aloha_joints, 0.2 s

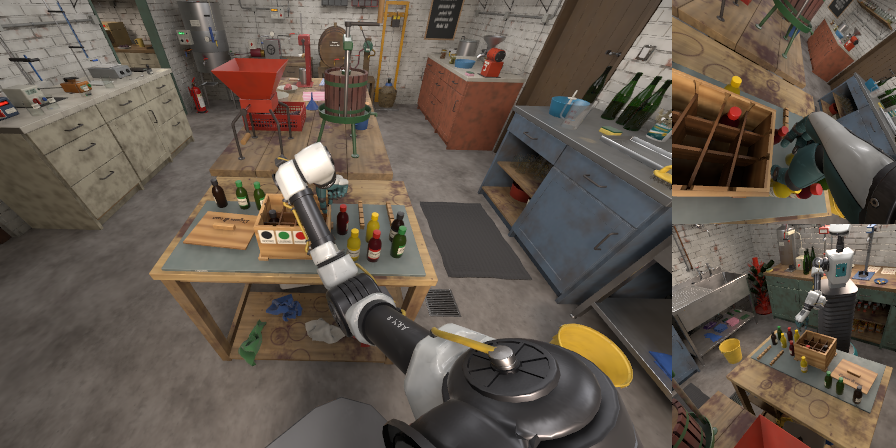R joints 44 9 83 -21 -100 41, 577 -372 205, -1 0 -100, 58 -81 0, 18, tips 15 23 124, 15 70 126, 6 43 74, -10 40 66, -21 39 59. Torso joints 355. Base. Head -35 40. Camera 76 -48 664, 61 -43 -67, -57 -82 2
[0.767, 0.154, 1.456, -0.374, -1.748, 0.717, 0.19, 0.015, 0.023, 0.124, 0.015, 0.070, 0.126, 0.006, 0.043, 0.074, -0.010, 0.040, 0.066, -0.021, 0.039, 0.059, 0.355, 0.000, 0.000, 0.000, -0.603, 0.706]

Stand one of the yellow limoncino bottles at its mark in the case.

[0.765, 0.155, 1.460, -0.373, -1.750, 0.717, 0.20, 0.015, 0.023, 0.124, 0.015, 0.070, 0.126, 0.006, 0.043, 0.074, -0.010, 0.040, 0.065, -0.021, 0.039, 0.059, 0.355, 0.005, 0.025, -0.058, -0.602, 0.706]
